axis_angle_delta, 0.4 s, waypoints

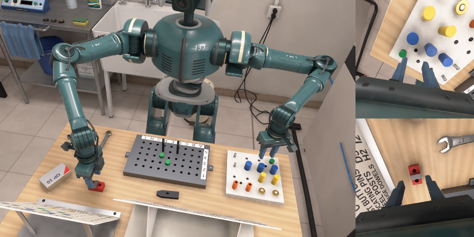R 552 -239 45, 0 0 -100, -100 0 0, 49. L 318 381 50, 0 0 -100, 35 -94 0, 35. Base. Camera 1059 107 874, -72 -9 -68, -16 99 5

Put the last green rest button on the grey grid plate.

right position: 0.0 0.0 0.0
left position: -0.8 3.2 -1.4; rotation: 0.22 -0.23 0.95 1.6
base: 0.0 0.0 0.0
